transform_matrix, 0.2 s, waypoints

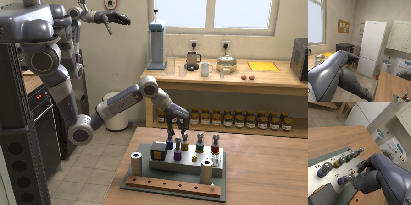R 541 -209 184, 1 -7 -100, 100 6 1, 13, tips 15 26 125, 16 64 125, 7 43 74, -10 40 66, -21 39 59. L 365 308 512, 58 -60 -55, -81 -44 -38, 96, tips 15 12 123, 21 -106 124, 4 -106 125, -13 -107 122, -28 -104 102. Base. Camera 281 -1220 797, 15 89 -42, 99 -17 -2
right matrix: -0.057 0.998 0.013 0.541 0.996 0.058 -0.069 -0.209 -0.070 0.009 -0.998 0.184; gripper: 0.013; thumb: 0.015 0.026 0.125; index: 0.016 0.064 0.125; middle: 0.007 0.043 0.074; ring: -0.010 0.040 0.066; little: -0.021 0.039 0.059
left matrix: 0.010 -0.814 0.581 0.365 -0.666 -0.439 -0.604 0.308 0.746 -0.381 -0.546 0.512; gripper: 0.096; thumb: 0.015 0.012 0.123; index: 0.021 -0.106 0.124; middle: 0.004 -0.106 0.125; ring: -0.013 -0.107 0.122; little: -0.028 -0.104 0.102
base: 0.000 0.000 0.000

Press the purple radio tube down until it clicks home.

right matrix: 0.047 0.999 -0.006 0.541 0.999 -0.047 -0.008 -0.209 -0.009 -0.005 -1.000 0.178; gripper: 0.006; thumb: 0.015 0.032 0.125; index: 0.016 0.060 0.125; middle: 0.006 0.043 0.074
left matrix: 0.009 -0.814 0.581 0.365 -0.667 -0.438 -0.603 0.308 0.745 -0.382 -0.547 0.512
